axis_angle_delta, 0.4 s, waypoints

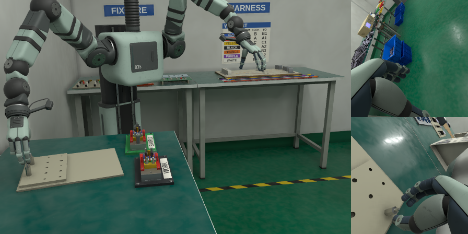R 383 -607 68, -2 0 -100, 91 -42 -2, 25, tips 12 20 105, 20 58 105, 5 58 105, -8 34 55. L 481 289 236, 0 0 -100, -100 0 0, 81, tips 13 10 103, 18 -89 104, 3 -89 105, -11 -90 102. Base. Camera 1299 -836 416, -73 63 -27, 66 75 -3

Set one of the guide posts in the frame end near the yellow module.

right position: 0.2 -0.1 -2.7; rotation: -0.63 0.01 -0.77 0.2; gripper: 2.5; thumb: 0.0 0.0 0.0; index: 0.0 0.0 0.0; middle: 0.0 0.0 0.0; ring: 0.0 0.0 0.0
left position: 0.0 0.0 0.0; rotation: -0.70 -0.71 -0.02 0.1
base: 0.0 0.0 0.0
